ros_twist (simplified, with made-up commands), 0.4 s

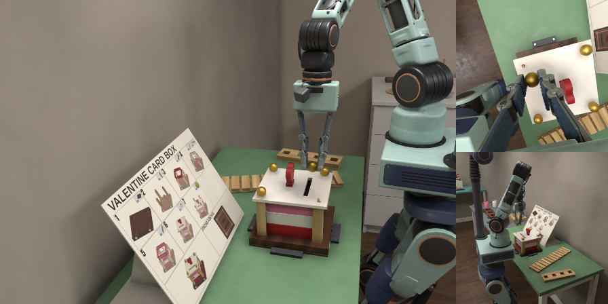R 241 267 1058, 0 11 -99, 99 13 1, 23. Base. Camera 37 1114 1464, 41 -82 -40, -90 -42 -6

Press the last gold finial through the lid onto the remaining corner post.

twist: {linear: {x: -0.040, y: 0.030, z: -0.103}, angular: {x: 0.00, y: 0.00, z: 0.00}}
gripper: {position: 0.000}
cmd_vel: {linear: {x: 0.000, y: 0.000}, angular: {z: 0.000}}
